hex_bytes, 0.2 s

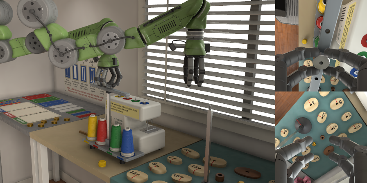R 199 215 1133, 0 100 0, -4 0 100, 30, tips 19 -23 147, 18 23 146, -18 23 146, -18 -23 146. L -125 294 1384, 0 100 0, 66 0 75, 6, tips 18 12 129, 18 -11 130, -18 -10 130, -18 11 131. Base. Camera 606, 0 22 98, 100 -1 0

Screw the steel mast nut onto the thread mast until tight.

800800800800800800C3980080080080080080080080080080080080080280280080C7FFD45FFF800800800800800800800800800800800800800800800
